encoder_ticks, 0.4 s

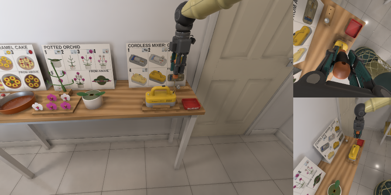R joints 148 10 32 91 -26 -67 101, 750 -46 238, 0 0 -100, -91 -40 0, 30. Torso joints 502. Camera 135 14 514, 78 12 -61, 16 -99 0
3737,2164,2414,3088,1749,1283,3199,30,502

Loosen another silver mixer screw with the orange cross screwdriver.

3667,2253,2546,3088,1611,1222,2698,21,502
